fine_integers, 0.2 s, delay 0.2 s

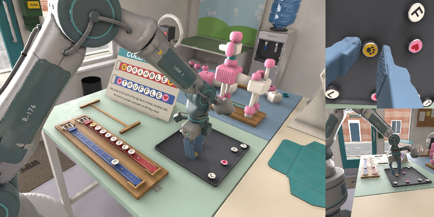R 603 -147 853, 18 0 -98, 98 0 18, 28. Base. Camera 44 -446 1370, 66 56 -50, 66 -75 4
60305,-14701,85291,21252,21326,1908,2839,0,0,0

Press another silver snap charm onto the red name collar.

60435,-14763,83712,21247,21332,1908,2838,-3,9,1
